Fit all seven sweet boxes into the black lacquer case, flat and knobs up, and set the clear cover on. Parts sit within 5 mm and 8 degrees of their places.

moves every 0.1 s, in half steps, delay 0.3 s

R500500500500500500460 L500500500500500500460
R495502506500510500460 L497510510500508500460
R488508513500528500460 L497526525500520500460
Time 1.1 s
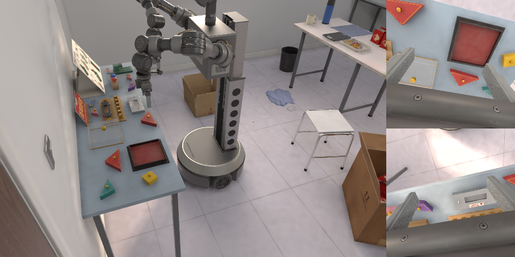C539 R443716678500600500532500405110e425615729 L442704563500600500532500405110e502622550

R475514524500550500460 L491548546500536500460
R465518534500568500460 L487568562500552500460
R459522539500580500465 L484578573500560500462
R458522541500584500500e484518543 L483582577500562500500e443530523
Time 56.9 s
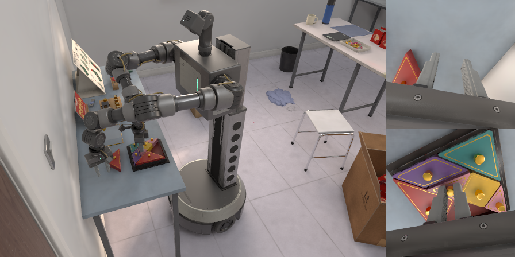C539 R434760530500600501484499599011e408659576 L397752483500600500417500444037e456661486

hold
hold
R500500500500500500512
hold
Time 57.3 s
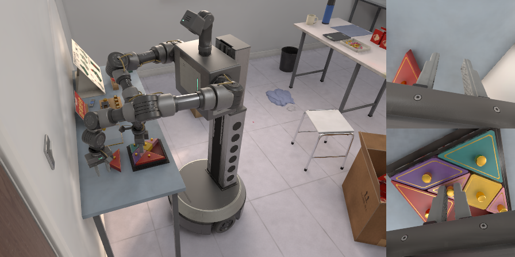C539 R434761530500600500484500599011e408660576 L397752483500600500417500444037e456661486

hold
hold
R500496500500500500526
R498478503
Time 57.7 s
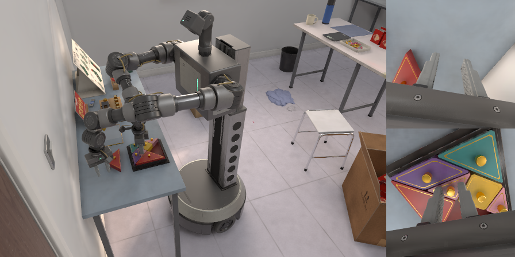C539 R434761530500600500484500599023e408660576 L397752483500600500417500444037e456661486

R490458507
R465450524
R438456544e465456558
R416468557500498500500e456462574
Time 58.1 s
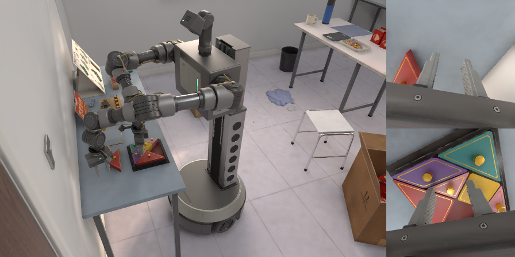C539 R433758531500600500484500599049e408659576 L397752483500600500417500444037e456661486

R408480561e455476579 L499500504
R408490564500498500500e459488576 L501500518
R407494563500498500500e463490577 L504502535
R410496563e469488576 L505500561
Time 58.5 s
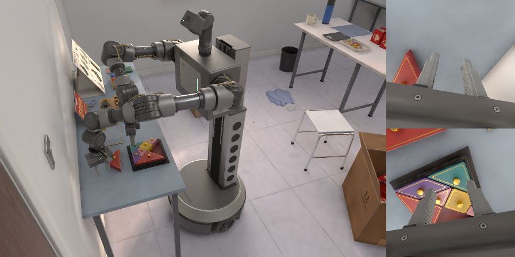C539 R420750540500600500483500599049e402651587 L397752483500600500417500444037e456661486

R407494563500498500500 L507500582
R407492563 L507502595
R410494563500498500500 L510502594
R412496559 L510504591
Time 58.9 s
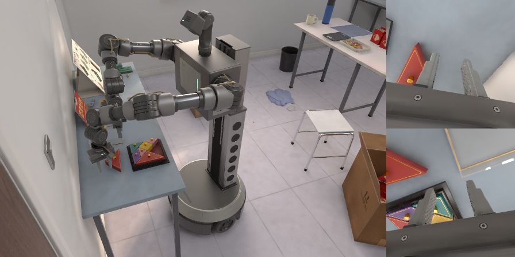C539 R401749553500600500482500598049e394648603 L397752492500600500417500444037e456660486

R420496555 L508504580
R436496543 L505506561
R456496530502498501500 L505506541
R478498513 L503506520
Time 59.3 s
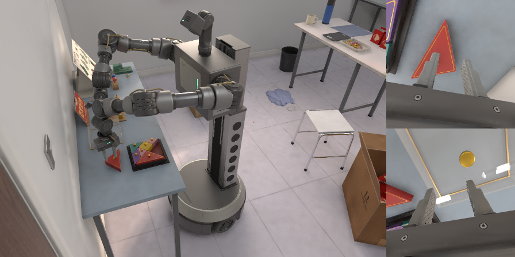C539 R383748565501600500481500598049e390647617 L399753511500600500417500444037e454659492

hold
R500500500 L500500500
hold
hold
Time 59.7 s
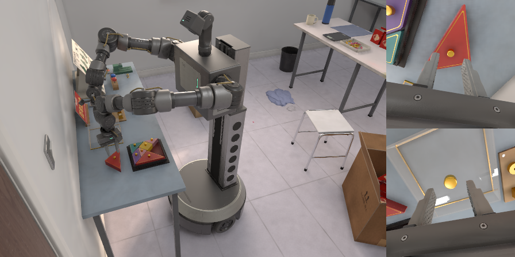C539 R375747571500600500480500598049e389647623 L400754518500600500417500444037e452660496

L500514500
L501528498
L501538498
L500534497
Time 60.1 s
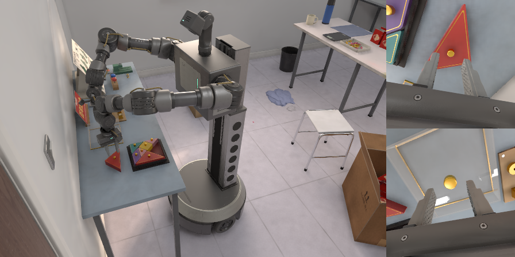C539 R375747571500600500480500598049e389647623 L400754518500600500417500444037e452661496

L500528500
L500520500
L500512500
hold
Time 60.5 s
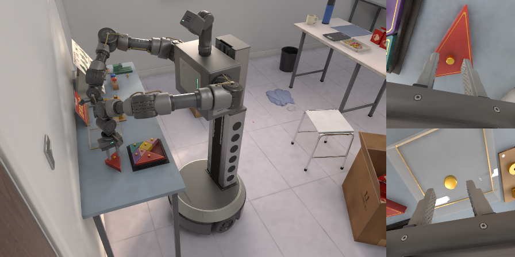C539 R375748571500600500480500598049e389647623 L400761518500600500417500444037e452665496

hold
L500498500500500500463
hold
hold
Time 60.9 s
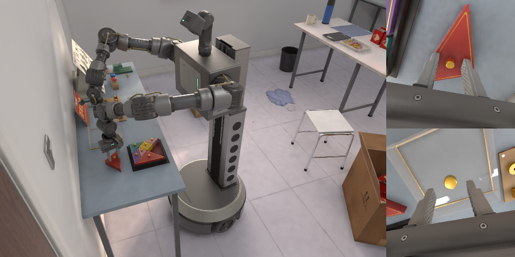C539 R375747571500600500480500598049e389647623 L400763518500600500417500444037e452668497

L502500501
hold
hold
L500496500
L500476500
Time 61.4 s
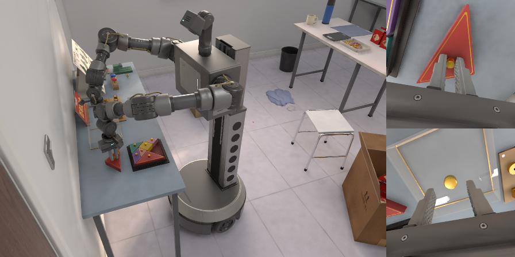C539 R375747571500600500480500598049e389647623 L400763518500600500417500444012e452667497

L504450501
L521426508
L545416516
L573430526503496500500e527442450
